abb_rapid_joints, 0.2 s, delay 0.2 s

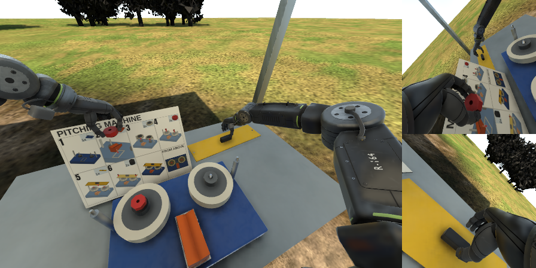R joints 100 38 -123 73 94 -30 19, 667 -228 64, 0 0 -100, 95 32 0, 44, tips 13 11 104, 18 68 105, 4 68 105, -10 68 103, -23 70 91. L joints 129 65 -111 111 112 -61 -4, 480 215 285, 0 1 -100, -67 74 1, 30, tips 13 -16 104, 20 -59 105, 6 -59 105, -8 -35 47, -18 -35 43. Torso joints 644. Base. Camera 137 -11 542, 74 -10 -66, -13 -99 0
T_ROB_R: MoveAbsJ [99.5,37.8,-123.4,72.7,94.1,-30.4,19.0], vmax, fine, tool0;
T_ROB_R: g_MoveTo 44.2;
T_ROB_R: Set_thumb [12.6,11.0,104.2];
T_ROB_R: Set_index [17.8,67.9,105.3];
T_ROB_R: Set_middle [3.6,67.9,105.2];
T_ROB_R: Set_ring [-10.0,68.3,102.5];
T_ROB_R: Set_little [-23.0,70.0,91.4];
T_ROB_L: MoveAbsJ [129.3,64.7,-111.4,111.2,111.7,-61.1,-3.7], vmax, fine, tool0;
T_ROB_L: g_MoveTo 29.9;
T_ROB_L: Set_thumb [12.8,-16.3,104.3];
T_ROB_L: Set_index [20.1,-58.7,105.1];
T_ROB_L: Set_middle [5.7,-58.9,105.1];
T_ROB_L: Set_ring [-8.1,-35.1,47.2];
T_ROB_L: Set_little [-18.2,-34.8,43.3];
Set_torso [644.0];
Set_base [0.0,0.0,0.0];

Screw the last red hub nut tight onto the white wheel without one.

T_ROB_R: g_MoveTo 44.6;
T_ROB_R: Set_thumb [12.7,10.7,104.2];
T_ROB_R: Set_middle [3.6,68.0,105.2];
T_ROB_R: Set_ring [-10.0,68.1,102.5];
T_ROB_L: MoveAbsJ [128.5,54.1,-112.9,122.7,107.6,-49.7,9.2], vmax, fine, tool0;
T_ROB_L: g_MoveTo 15.4;
T_ROB_L: Set_thumb [13.7,-34.1,100.3];
T_ROB_L: Set_index [18.9,-49.6,103.1];
T_ROB_L: Set_middle [5.1,-49.6,102.2];
T_ROB_L: Set_ring [-8.2,-34.8,47.3];
T_ROB_L: Set_little [-17.7,-34.0,43.9];
Set_base [-0.1,0.0,0.0];
